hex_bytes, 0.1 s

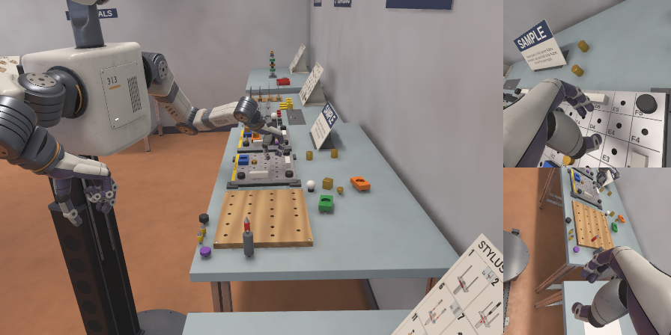R -318 335 622, 0 100 0, 55 0 84, 39, tips 15 20 124, 24 74 126, 6 74 125, -10 40 66, -22 39 59. L 53 520 1349, 0 100 3, -79 2 -62, 36, tips 15 -22 124, 23 -72 125, 6 -72 125, -10 -40 66, -22 -39 59. Base. Camera 589, -2 39 92, 100 5 0

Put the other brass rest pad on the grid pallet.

80080080080080080096A8008008008008008008008008008008008008008008008F77B97F27F98078DEA05800800800800800800800800800800800800800800800800800800
